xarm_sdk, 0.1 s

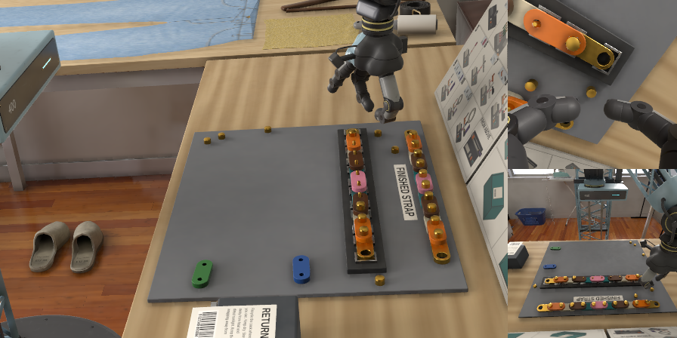R 799 213 821, -4 6 -100, -44 90 7, 24, tips 0 -25 157, 30 124 158, 0 22 160, -30 124 158. Camera 714 -1305 1512, -10 88 -47, 99 6 -9
arm.set_servo_cartesian([798.5, 212.8, 820.5, 175.8, -0.6, -153.8])
arm.set_gripper_position(132)
arm.move_thumb(0.0, -24.7, 157.4)
arm.move_index(30.3, 123.5, 157.7)
arm.move_middle(0.0, 22.3, 160.0)
arm.move_ring(-30.3, 123.7, 158.0)

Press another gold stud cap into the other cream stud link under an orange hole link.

arm.set_servo_cartesian([805.4, 219.3, 807.3, 176.0, -0.2, -157.3])
arm.set_gripper_position(131)
arm.move_thumb(0.0, -24.5, 157.5)
arm.move_index(30.3, 124.7, 156.7)
arm.move_middle(0.0, 22.2, 160.1)
arm.move_ring(-30.3, 125.7, 156.7)
